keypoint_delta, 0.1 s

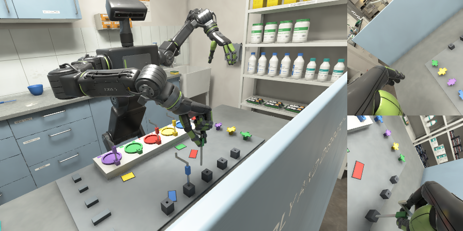R 63 281 472, 28 91 -32, 74 0 67, 0, tips 15 35 124, 17 57 126, 7 45 63, -10 42 57, -22 41 51. L 212 124 920, 0 100 0, -67 0 75, 96, tips 15 12 123, 21 -106 124, 4 -106 125, -13 -107 122, -28 -104 102. Base. Camera 423, -2 39 92, 100 6 0

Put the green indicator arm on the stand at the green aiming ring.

R454487523503500504496500498t502515495i502484494m500500500r500500500l501499500 L499499500500501500500501500 B500500500
